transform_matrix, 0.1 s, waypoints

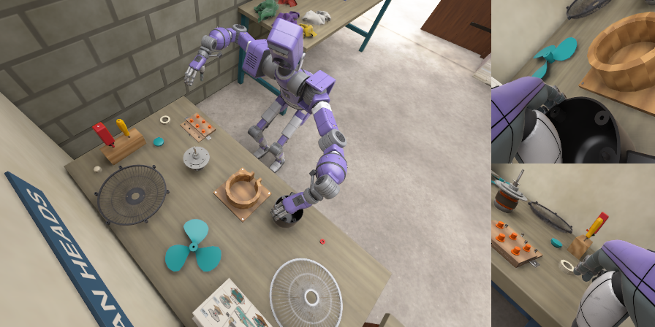R 430 -385 94, 37 10 -92, 89 23 39, 96, tips 15 -12 123, 21 106 124, 4 106 125, -13 107 122. L 646 479 98, 0 0 -100, -89 46 0, 96, tips 15 33 110, 21 -113 120, 4 -110 124, -12 -107 121. Base. Camera 1059 534 1040, -41 -30 -86, -70 71 8
right matrix: -0.253 0.893 0.372 0.430 0.967 0.233 0.100 -0.385 0.003 0.385 -0.923 0.094; gripper: 0.096; thumb: 0.015 -0.012 0.123; index: 0.021 0.106 0.124; middle: 0.004 0.106 0.125; ring: -0.013 0.107 0.122
left matrix: -0.463 -0.887 0.002 0.646 -0.887 0.463 0.002 0.479 -0.003 -0.001 -1.000 0.098; gripper: 0.096; thumb: 0.015 0.033 0.110; index: 0.021 -0.113 0.120; middle: 0.004 -0.110 0.124; ring: -0.012 -0.107 0.121
base: 0.000 0.000 0.000

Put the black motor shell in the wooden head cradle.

right matrix: -0.253 0.893 0.372 0.430 0.967 0.233 0.100 -0.385 0.003 0.385 -0.923 0.093
left matrix: -0.462 -0.887 0.002 0.646 -0.887 0.462 0.001 0.479 -0.002 -0.002 -1.000 0.118; thumb: 0.015 0.026 0.115; index: 0.021 -0.107 0.122; middle: 0.004 -0.107 0.124; ring: -0.012 -0.106 0.122
